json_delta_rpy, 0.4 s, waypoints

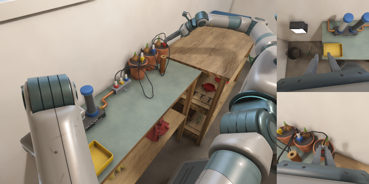R 680 -398 180, 74 20 -64, 27 -96 2, 13. L 452 567 249, 31 4 -95, 14 -99 0, 39. Base. Camera 123 639 691, 47 -60 -65, -79 -61 0

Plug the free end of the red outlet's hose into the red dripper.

{"right": {"position": {"x": 0.2, "y": 0.3, "z": -4.3}, "rotation": {"roll": -0.4, "pitch": 3.1, "yaw": 0.1}, "grip": 0.00}, "left": {"position": {"x": 2.2, "y": -0.7, "z": -0.2}, "rotation": {"roll": 0.0, "pitch": 0.1, "yaw": 0.0}}}
